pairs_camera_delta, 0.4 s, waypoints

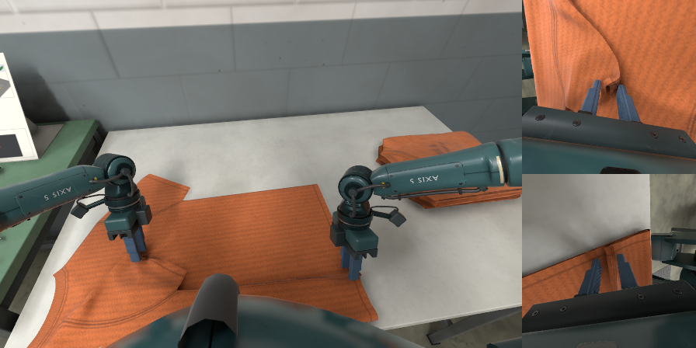R 200 213 550, 6 93 36, 13 35 -93, 27. L -292 184 580, 5 93 36, -13 -35 93, 27. Base. Head -9 46. Camera 1375, 0 -70 -72

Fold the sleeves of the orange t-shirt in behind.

R: position x=-5 y=-27 z=+19 rotation rx=+11.1 ry=-1.4 rz=+1.4 | L: position x=-5 y=-24 z=+18 rotation rx=+11.3 ry=-1.0 rz=+1.0 | base forward=+0 left=+0 turn_left=+0.0 | head pan=+0.1 tilt=+0.1
